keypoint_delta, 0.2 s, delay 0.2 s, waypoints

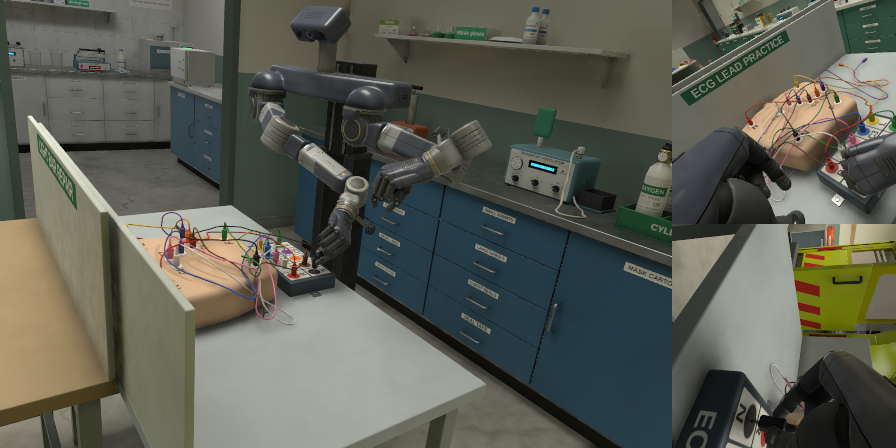R 5 516 1211, -66 67 -32, 35 -10 -93, 1, tips 16 35 124, 17 57 126, 7 45 63, -10 43 56, -22 42 51. L 141 331 1130, -24 95 22, 96 21 17, 11, tips 15 -28 125, 15 -65 126, 7 -43 74, -10 -41 66, -21 -39 60. Base. Camera 590, 3 33 94, 100 -10 0

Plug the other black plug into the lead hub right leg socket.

R500506502501498492498499501t504525490i505473486m500500501r500499500l501499500 L501501498495497503504499504t500499500i500500500m500500499r500500500l499500500 B500500500
